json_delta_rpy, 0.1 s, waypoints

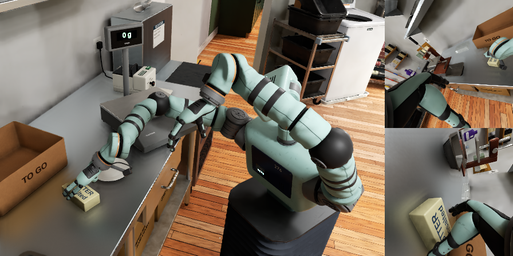R 708 -290 949, 15 -48 -86, 96 29 0, 81, tips 13 -10 103, 18 89 104, 3 90 105. L 506 -9 1241, 0 0 -100, -100 0 0, 81, tips 13 10 103, 18 -89 104, 3 -90 105. Camera 915 535 1701, -52 -67 -53, -82 57 8

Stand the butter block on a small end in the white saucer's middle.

{"right": {"position": {"x": 0.0, "y": -0.1, "z": -16.0}, "rotation": {"roll": 0.4, "pitch": 0.4, "yaw": -0.6}, "thumb": {"thumb_x": 0.0, "thumb_y": 0.1, "thumb_z": 0.0}, "index": {"index_x": 0.0, "index_y": -0.1, "index_z": 0.0}}, "left": {"position": {"x": -0.4, "y": 0.1, "z": 0.0}, "rotation": {"roll": 0.0, "pitch": -0.1, "yaw": 0.0}}}
